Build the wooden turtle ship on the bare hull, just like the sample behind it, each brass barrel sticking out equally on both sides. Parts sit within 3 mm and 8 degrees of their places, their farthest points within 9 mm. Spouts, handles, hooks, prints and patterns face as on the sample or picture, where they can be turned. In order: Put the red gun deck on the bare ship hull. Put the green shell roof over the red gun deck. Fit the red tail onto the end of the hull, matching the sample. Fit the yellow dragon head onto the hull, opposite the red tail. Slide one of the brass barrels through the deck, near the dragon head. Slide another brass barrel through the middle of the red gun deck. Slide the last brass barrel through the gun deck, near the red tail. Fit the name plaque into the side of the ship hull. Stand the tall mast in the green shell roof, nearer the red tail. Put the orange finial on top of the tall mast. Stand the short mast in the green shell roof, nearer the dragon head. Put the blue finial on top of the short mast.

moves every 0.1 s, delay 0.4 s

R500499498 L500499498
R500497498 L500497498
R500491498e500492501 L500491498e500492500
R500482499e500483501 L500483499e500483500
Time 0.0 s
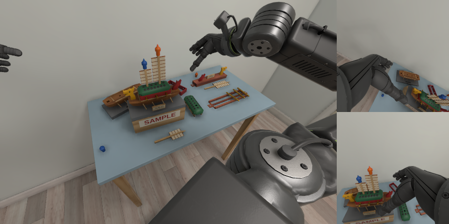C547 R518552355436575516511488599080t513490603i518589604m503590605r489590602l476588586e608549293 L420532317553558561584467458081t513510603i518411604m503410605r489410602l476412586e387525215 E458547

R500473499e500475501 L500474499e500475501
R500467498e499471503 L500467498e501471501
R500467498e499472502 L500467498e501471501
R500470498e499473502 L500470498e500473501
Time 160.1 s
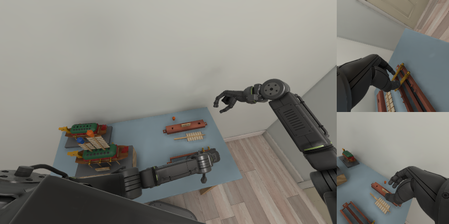C552 R554617346455587478457500590022t513522604i520557606m505557605r492533556l482533550e601593264 L552684316491591541402500479010t512476604i512444605m505464562r491466555l482467550e464624273 E515552

hold
L498503501
hold
hold
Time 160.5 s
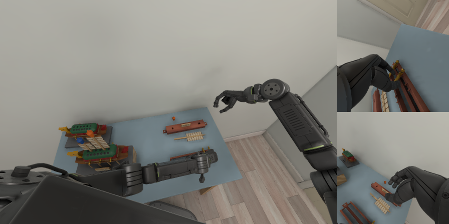C552 R554617346455587478457500590022t513522604i520557606m505557605r492533556l482533550e601593264 L551690317491591541402500479010t512476604i512444605m505464562r491466555l482467550e465622276 E515552

L499499499
hold
hold
hold
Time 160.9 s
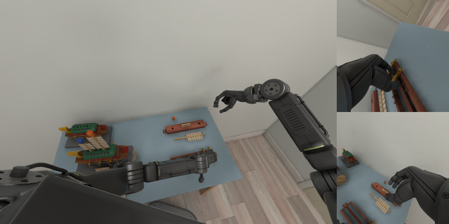C552 R554617346455587478457500590022t513522604i520557606m505557605r492533556l482533550e601593264 L551692318491591541402500479010t512476604i512444605m505464562r491466555l482467550e466622277 E515552

L500499499
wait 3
L500499499t500498500i500503500
L500498498t500496500i500505500e502498504
L500498498500500501500i501505500e502498505
Lt500496500i501505500
Lt500496500i501505500
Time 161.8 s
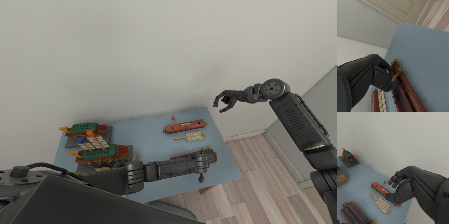C552 R554617346455587478457500590022t513522604i520557606m505557605r492533556l482533550e601593264 L551692318491591541402500479009t512476604i512444605m505464562r491466555l482467550e466622277 E515552

Li500505500
Lt500496500i500501500
Lt500496500
Lt500498499i501505498
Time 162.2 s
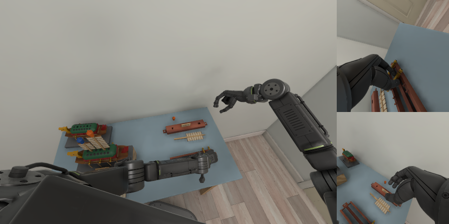C552 R554617346455587478457500590022t513522604i520557606m505557605r492533556l482533550e601593264 L552692317491591541402499479003t513472604i513450605m505464562r491466555l482467550e467621278 E515552

Lt501495498i502511497m500500499r500500499l500500499
L498500500t501491496i502514495m500500497r500500497l500500498
Lt501491497
Lm500500497l501500498
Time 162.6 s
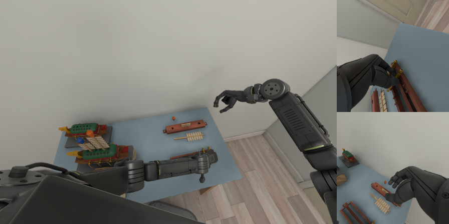C552 R554617346455587478457500590022t513522604i520557606m505557605r492533556l482533550e601593264 L552692317490591541402499479000t512469605i513451606m505464562r491466555l482467550e467621278 E515552

Lm500500497r500500498l501499498
Lr500500498
Lm500500497r500500498l500500498
hold
L498498499m500500498r500500498l500500498
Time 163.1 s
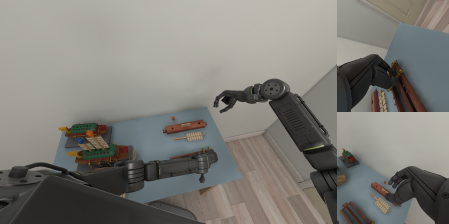C552 R554617346455587478457500590022t513522604i520557606m505557605r492533556l482533550e601593264 L552692317490591541402499479000t513468604i513453606m505464559r492466552l482467548e466621278 E515552

L497494499m500500498r500499498
L497489499
L497486499
L498484499t500497499i501506498m500499499r500499499l500499499
L499483499t501497499i501505498m500499500
L500486500t501495498i501506498r500499499
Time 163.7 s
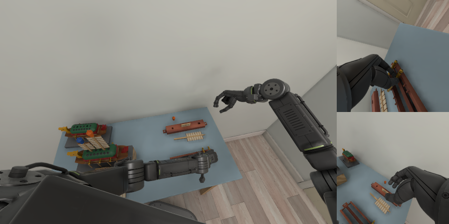C552 R553617346455587478457500590022t513522604i520557606m505557605r492533556l482533550e601593264 L552691317490591541402499479000t513468604i513453605m505463555r492466549l482466544e466621279 E515552

L500491499t500499501i500501501m500501509r500501508l501502507
hold
L499498499t500498501l500501505
Lt500499500i500503499
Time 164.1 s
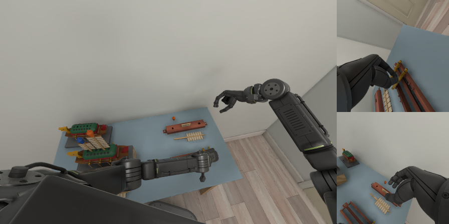C552 R554617346455587478457500590022t513522604i520557606m505557605r492533556l482533550e602593264 L551686317490591541402499479000t513466603i514457604m505463553r492465548l482466544e464621280 E515552

Lt501493498i501508497m500500499r500500499l500500499
Lt501495498i501506498m500500498r500500497l500500498
Lm500500497
hold
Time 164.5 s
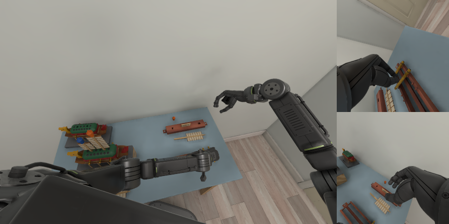C552 R554617346455587478457500590022t513522604i520557606m505557605r492533556l482533550e601593264 L551684317490591541402499479000t512466605i514456606m505464562r492466556l482467550e463621280 E515552

Lt501498499i501502499m500500499
Lt500504500i499495500m500500501r500500501l501500501
Lt500510500i498488500m500500503r500500502
Lt500510500i498488500
Lr500500502l500500501
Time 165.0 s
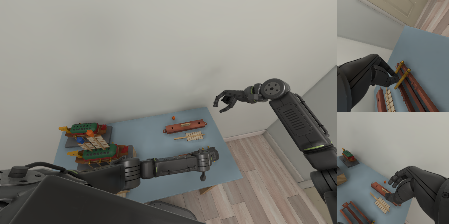C552 R554617346455587478457500590022t513522604i520557606m505557605r492533556l482533550e601593264 L552684317490591541402499479000t512466604i514457605m505464559r492466553l482467548e463621280 E515552

hold
Ll500500501
hold
hold
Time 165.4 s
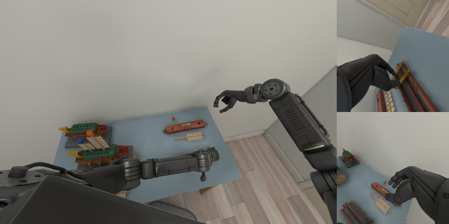C552 R554617346455587478457500590022t513522604i520557606m505557605r492533556l482533550e601593264 L552684317490591541402499479007t512475604i513447605m505464562r492466555l483467549e463621280 E515552

hold
L499502499
L499505500
L499509500501501499500
L499510500
L499511500
L499511500
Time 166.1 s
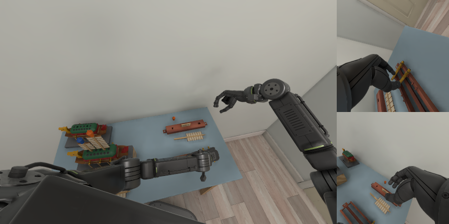C552 R554617346455587478457500590022t513522604i520557606m505557605r492533556l482533550e601593264 L552685317490591541402499479010t512477604i512445605m505464562r492466556l482467550e463621280 E515552

L499511499
L499511499e506498502
Le505497503
L499503500
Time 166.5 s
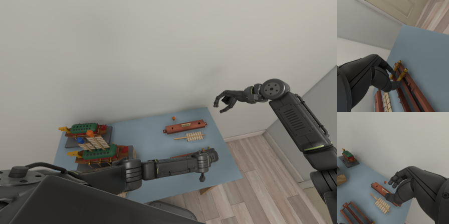C552 R554617346455587478457500590022t513522604i520557606m505557605r492533556l482533550e601593264 L552688318491591542402500480010t512477604i512445605m505464562r492466556l482467550e464621279 E515552

hold
L499500499
hold
hold
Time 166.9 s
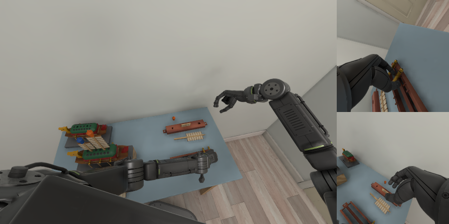C552 R554617346455587478457500590022t513522604i520557606m505557605r492533556l482533550e601593264 L552692318491591542402500480010t512477604i512445605m505464562r492466556l482467550e466621279 E515552

hold
Lt500498500i500501500
Lt500495500i500505500e500498505
hold
Lt500496500i501505500
Lt500496500i501505500
Lt500496500i501505500
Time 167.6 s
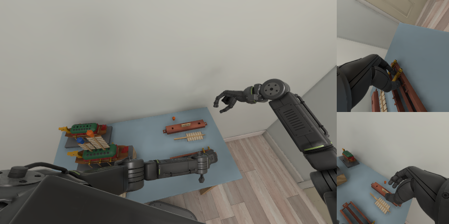C552 R554617346455587478457500590022t513522604i520557606m505557605r492533556l482533550e601593264 L552692318491591542402500480010t512477604i513445605m505464562r492466556l482467550e466621279 E515552

Lt500496500i500501500
Lt500499500i500502499
Lt501496499i501507498r500500499
Lt501492497i502511496m500500498r500500497l500500498
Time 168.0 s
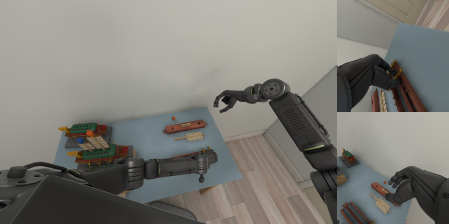C552 R554617346455587478457500590022t513522604i520557606m505557605r492533556l482533550e601593264 L552692318491591542402500480001t513471604i513451606m505464562r492466556l482467550e466620280 E515552

Lt501490497i502512496m500500497
L499499499t501490497i502512496l501500498
L499498499m500500497r500500498l501499498
L499496499r500500498
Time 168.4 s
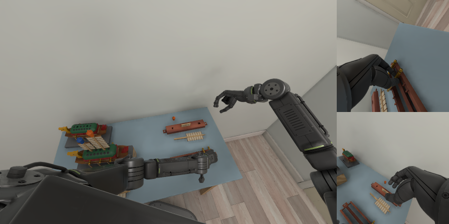C552 R554617346455587478457500590022t513522604i520557606m505557605r492533556l482533550e601593264 L552692318491591542402500480000t513469604i514452606m505464562r492466555l482467550e466620280 E515552

L499495499m500500497r500500498l500500498
L499493500t501492497i501510496r500500498l500500498
L498492500t500495498i500506498m500500497r500500498
L499490499t500496498i500505498m500499498r499499499l500499499
L499489499m500499500
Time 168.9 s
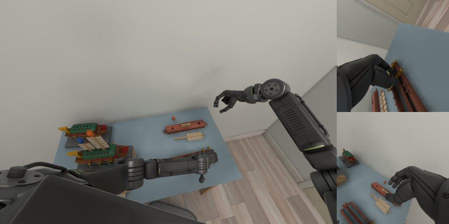C552 R554617346455587478457500590022t513522604i520557606m505557605r492533556l482533550e601593264 L552692318491591542402500480000t513469604i514453606m505464558r492466552l483467547e466620280 E515552

L499488499i501504499m500500501
L498490500t501494499l500500501
L499493499
hold
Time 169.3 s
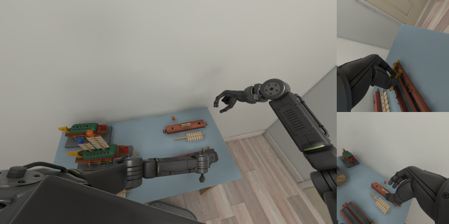C552 R554617346455587478457500590022t513522604i520557606m505557605r492533556l482533550e601593264 L552689318491591541402500480000t513470604i513453605m505463555r492466550l482466545e465620281 E515552

L499498499
hold
hold
L494498496502501500500
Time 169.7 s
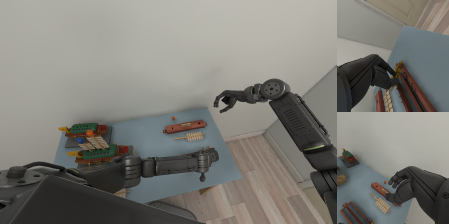C552 R554617346455587478457500590022t513522604i520557606m505557605r492533556l482533550e601593264 L552686318491591542402500480000t513470604i514452606m505463556r491466550l482466545e464620282 E515552

L488497491505502501500
L478495484510504502500
L468493477514505503500
L457491471518507504500i501506498m500500501r500500501
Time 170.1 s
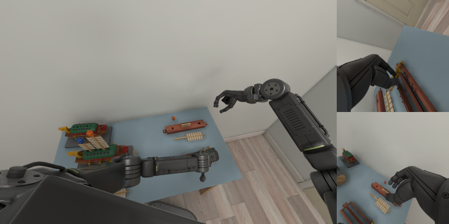C552 R554617346455587478457500590022t513522604i520557606m505557605r492533556l482533550e601593264 L552686317491591542402500480000t513469605i514452606m505463556r491465550l482466546e463620282 E515552

L449490467520508506500t501494498i501507498e447507483
L443489465520508506500t501493497i501508497m500500499r500499499l500500499e443504483
L439490465520508506500t501492497i501509497e441499483
L437491466518508506500t501491497i501510496m500500498r500499498l500499498
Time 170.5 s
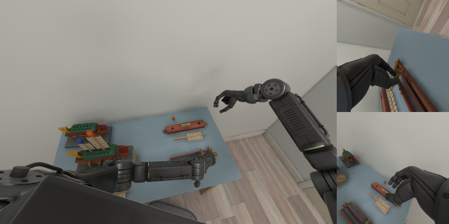C552 R554617346455587478457500590022t513522604i520557606m505557605r492533556l482533550e601593264 L545684313491585552401500484000t513469605i514452606m505463556r491465550l482466546e456623279 E515552

L436491468517508506500t501489496i501510496m500499498r500499498
L435491470515508505500
L435492471513508505500m500499498l500500499
L434492473511507505500r500500499
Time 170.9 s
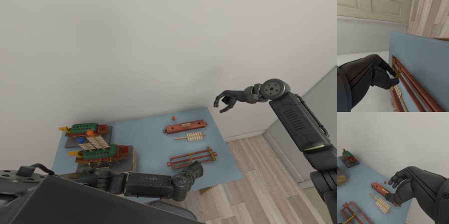C552 R554617346455587478457500590022t513522604i520557606m505557605r492533556l482533550e602593264 L527680302492571570400496493000t513469604i514453606m506463555r491465549l482466545e438625273 E515552

L434493474509507505500e447472492
L433493476508507504500e448468495
L432494477506507504500e451464496
L432494479505507504500e453460497
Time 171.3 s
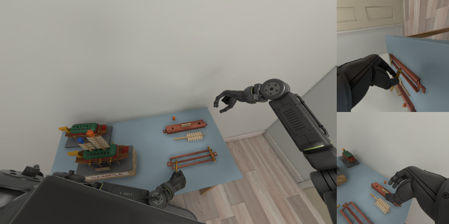C552 R554617346455587478457500590022t513522604i520557606m505557605r492533556l482533550e602593264 L506677293496558581400491501000t513469604i513453605m506462553r491464548l481465543e419621268 E515552

L431493480504507504500
L431493482503507503500
L431493482501507503500
L431493484500507502500
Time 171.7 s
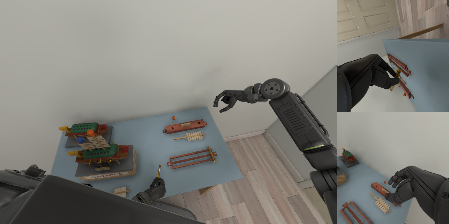C552 R554617346455587478457500590022t513522604i520557606m505557605r492533556l482533550e602593264 L487675286499552585401486507000t513469604i513453605m506462553r491464547l481465543e402611265 E515552

L431493485499507502500
L431493487499507502500
L431493488498507502500
L431492490497507502500
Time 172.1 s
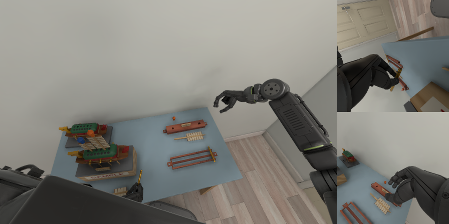C552 R554617346455587478457500590022t513522604i520557606m505557605r492533556l482533550e602593264 L462673280505550587403482516000t513469604i513453605m506462553r491464547l481465543e388596265 E515552

L431492492497506501500
L431492494496506501500
L431492496495505500500
L431492500494505500500t501491498
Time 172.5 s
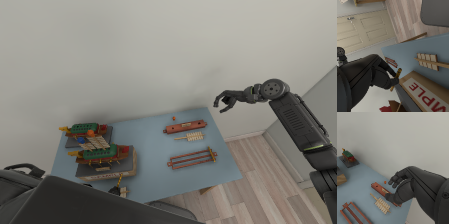C552 R554617346455587478457500590022t513522604i520557606m505557605r492533556l482533550e602593264 L440671276511551585405481524000t513469604i513453605m506462553r491464547l481465543e380581265 E515552

L431491503494504500500t501495499i501506498l501500500
L432491509493503500500i501505499m500501501r500500501l501500501
L433492515493501499500i501504499m500501502
L437493524492498499500i501505498m500501503r500501502l501501502
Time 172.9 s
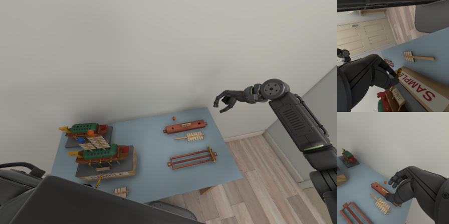C552 R554617346455587478457500590022t513522604i520557606m505557605r492533556l482533550e602593264 L417668274517556581407482532000t513469604i513453605m506462553r491464547l481465543e376568266 E515552

L442494533491495499500
L452496544490491499500t501494498i501507498
L462498553489488500500t501492498i501508498
L475500560490484501500t501492497i501509497m500500499r500499499l500499499
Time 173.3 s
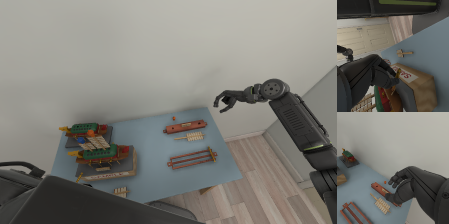C552 R554617346455587478457500590022t513522604i520557606m505557605r492533556l482533550e602593264 L395666277520562576408485536000t513470604i514453606m506463554r491464548l482465544e375562267 E515552

L485502565490481502500t501491497i501510497m500499498
L496504567490479502500t501489496i502510496r500499498
L503506568491478502500m500500498l500500499
L509508566491478503500m500500499
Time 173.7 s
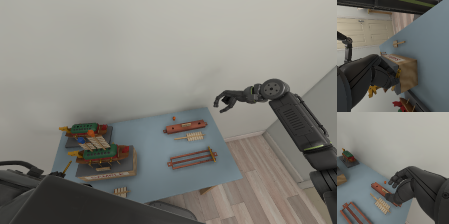C552 R554617346455587478457500590022t513522604i520557606m505557605r492533556l482533550e602593264 L379665292515570570405490529000t513469604i514453606m506463556r492465549l482466545e375561268 E515552

L512509562492480503500i501510496
L511514549494484502500
L509519535497489501500
L505521520e510525513
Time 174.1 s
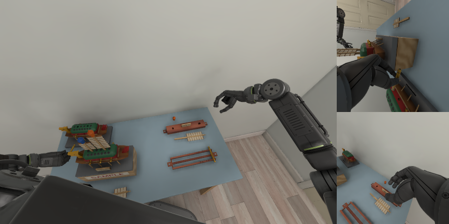C552 R554617346455587478457500590022t513522604i520557606m505557605r492533556l482533550e602593264 L376668314498578563401490508000t513469604i514453606m506462553r492464548l482465544e376562270 E515552

L503520510499498501500
L502513505
L502506501500500501500
Lt501493498i501507498
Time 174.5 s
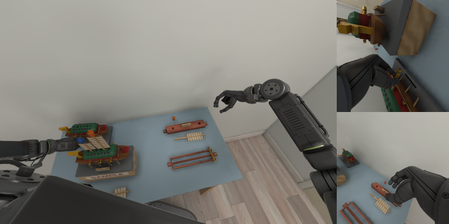C552 R554617346455587478457500590022t513522604i520557606m505557605r492533556l482533550e602593264 L378673329486582556401489492000t513469604i514453605m506462553r492464547l482465543e378567273 E515552

Lt501496499i501504499m500500501r500500501
Lm500501502r500501502l500500501
L500499499m500501503l500500502
hold
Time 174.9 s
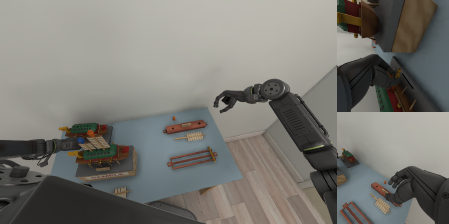C552 R554617346455587478457500590022t513522604i520557606m505557605r492533556l482533550e602593264 L379677331485582555401488491000t513469604i514453605m506462553r492464547l482465543e380573276 E515552

hold
L501499499503501500500
L500498499505502500500
L500498499506502501500
L500498499506502501500
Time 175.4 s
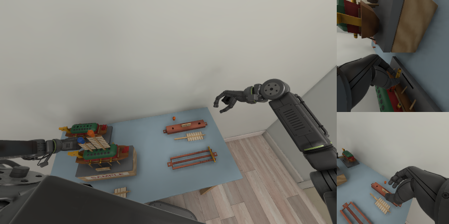C552 R554617346455587478457500590022t513522604i520557606m505557605r492533556l482533550e602593264 L379677331485582555401488491000t513469604i514453606m506463556r492465549l482465545e380573276 E515552

L501499500
L501499502
L500499504
L500499505
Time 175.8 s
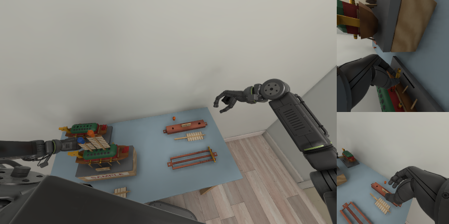C552 R554617346455587478457500590022t513522604i520557606m505557605r492533556l482533550e602593264 L379677332486580558401488492000t513469604i514453606m506463556r492465549l482465545e380573275 E515552

hold
L501499502t499495499i500507498r500500501l501501501
Lt499496499i500505498r500500501l501501500
Lt499501501i500500501m500500506r500501506l501501505
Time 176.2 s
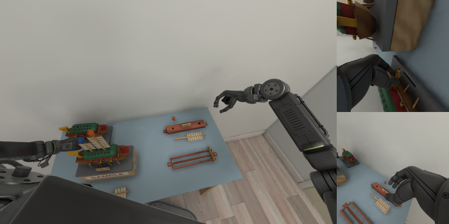C552 R554617346455587478457500590022t513522604i520557606m505557605r492533556l482533550e602593264 L379677332486578561401488493000t513469604i514453606m506463556r492465549l482465545e380574275 E515552

Lt500497501i500501501
Li500502500
Lt500496499i500505499r500500501l500500501
Lt500494498i501507498m500500499r500500498l500500498
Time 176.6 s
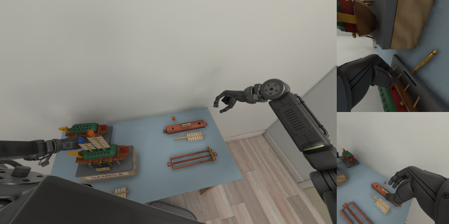C552 R554617346455587478457500590022t513522604i520557606m505557605r492533556l482533550e602593264 L379677334486578561401488493000t513466604i514457605m506463556r492465550l482466546e381574276 E515552

Lt500495498i501506498m500500498
Lt500494498i501506498m500500497r500500498l500500498
Lt501495498r500500498
Lt501495499i501503499r500500499
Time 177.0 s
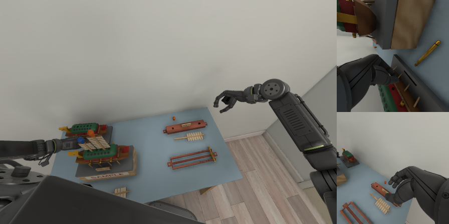C552 R554617346455587478457500590022t513522604i520557606m505557605r492533556l482533550e602593264 L379677334486578561401488493000t513466605i514456606m506463562r492466556l482467550e381574276 E515552

Li501502499m500500501
Lt500496499i500501500r500500501l500500501
Lt500497499i500499500m500500502r500500502
hold
Lt500494498i500503499
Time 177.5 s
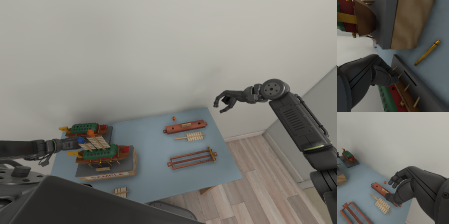C552 R554617346455587478457500590022t513522604i520557606m505557605r492533556l482533550e602593264 L379677334486578561401488493000t512467605i515458605m506463559r492466553l482467548e381574276 E515552

Lt500495498i500502499
Lt500496499i500501500
hold
Lt501494498i501502499
Lt501493498i501504499m500500499r500500499l500500499
Lm500500498r500500498
Lt500495498i500502499
Lt500494498i500503499
Lm500500499l501500499
Lt501495498
Lt501494498
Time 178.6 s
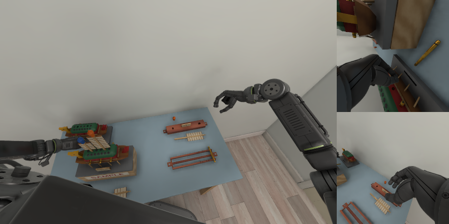C552 R554617346455587478457500590022t513522604i520557606m505557605r492533556l482533550e602593264 L379677334486578561401488493000t512466605i515457605m506463559r492466553l482467548e381574276 E515552

Lr500499499
Lm500500499 B499502500
Lt501495498 B494511500
Li501503499l500499499 B487525499
B480538499
Lr500500499 B476545499
Li500502499 B476545500
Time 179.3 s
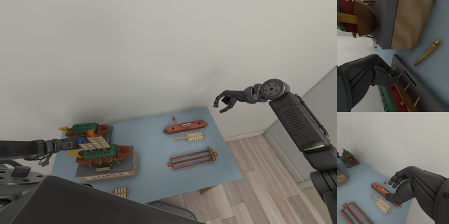C552 R554617346455587478457500590022t513522604i520557606m505557605r492533556l482533550e602593264 L379677334486578561401487493000t512466604i515458605m506463558r492465552l482467547e380574276 E515552

Lt500495498i500501499 B480539499
Lt500496498 B486528499
Lt500496499i500499500m500500501r500500501l500501501 B494513499
Li500500499
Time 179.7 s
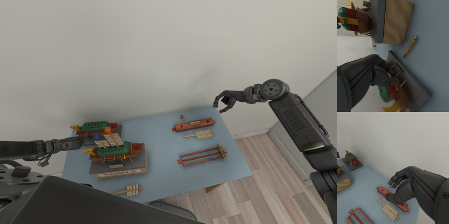C552 R553617346455587479457500590022t513522604i520557606m505557605r492533556l482533550e605593264 L378677333486578562401488493000t512466604i515458605m506463558r492465551l482466546e383574276 E515552

hold
Lt501496499i500499500
Lt501497499i500498500m500500501r500500501l500500501
R495497497 L496501498
